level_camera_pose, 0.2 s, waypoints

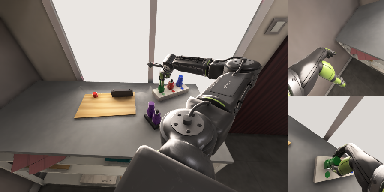R 122 459 660, -2 100 -2, 6 2 100, 24, tips 14 26 124, 24 65 125, 6 65 124, -10 43 56, -22 42 51. L -548 336 73, 0 100 0, 89 0 -46, 96, tips 15 12 123, 21 -106 124, 4 -106 125, -13 -107 122, -28 -104 102. Base. Head -63 41. Camera 567, 0 66 75, 100 0 0
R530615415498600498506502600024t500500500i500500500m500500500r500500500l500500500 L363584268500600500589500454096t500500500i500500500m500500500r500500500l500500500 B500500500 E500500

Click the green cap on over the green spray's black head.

R530614415498600498506502600008t504529490i498485495m500485494
